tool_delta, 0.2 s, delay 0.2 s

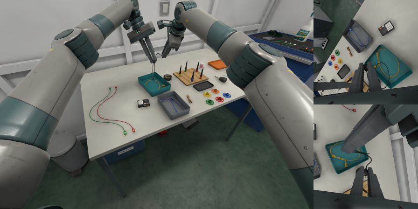R 43 299 738, -27 83 49, -2 -51 86, 11. L -18 305 678, 40 91 -12, -89 42 18, 11. Camera 531, 0 68 73, 100 0 0

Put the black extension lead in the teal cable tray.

R484457575500500500489 L495534580500500500489
